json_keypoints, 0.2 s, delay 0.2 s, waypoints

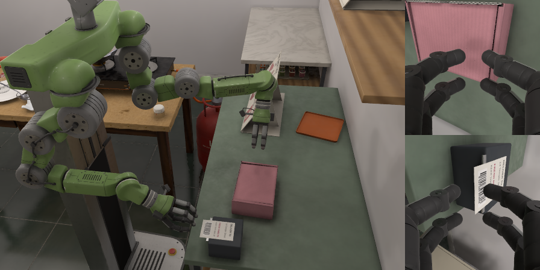R 366 -174 99, 82 5 -58, 57 4 82, 24, tips 18 -20 147, 18 20 146, -18 20 147, -18 -20 147. L 557 203 172, 0 -47 -88, 0 88 -47, 17, tips 18 17 146, 18 -16 145, -18 -16 145, -18 18 145. Base. Camera 637 -948 1098, -21 77 -61, 97 23 -4
{"right": {"points": [267.8, -179.6, 167.8, 353.2, -174.8, 80.8, 378.5, -173.2, 116.8], "thumb": [18.5, -20.2, 146.9], "index": [18.4, 19.8, 146.5], "middle": [-18.4, 19.7, 146.6], "ring": [-18.4, -20.3, 146.5]}, "left": {"points": [556.9, 259.6, 277.9, 556.8, 218.9, 163.5, 557.0, 186.6, 180.9], "thumb": [18.3, 17.1, 145.6], "index": [18.4, -15.6, 145.4], "middle": [-18.4, -15.8, 145.4], "ring": [-18.4, 17.5, 145.5]}, "base": [0.0, 0.0, 0.000]}

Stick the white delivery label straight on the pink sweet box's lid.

{"right": {"points": [267.2, -180.1, 168.1, 351.8, -175.3, 80.2, 378.2, -173.6, 117.7], "thumb": [18.5, -20.6, 147.1], "index": [18.4, 21.2, 146.9], "middle": [-18.4, 21.2, 147.0], "ring": [-18.4, -21.4, 146.9]}, "left": {"points": [556.1, 258.5, 278.6, 556.1, 218.5, 163.8, 556.2, 184.8, 181.9], "thumb": [18.3, 17.8, 146.5], "index": [18.4, -18.4, 146.5], "middle": [-18.4, -17.7, 146.5], "ring": [-18.4, 18.0, 146.4]}, "base": [0.2, 0.3, 0.000]}
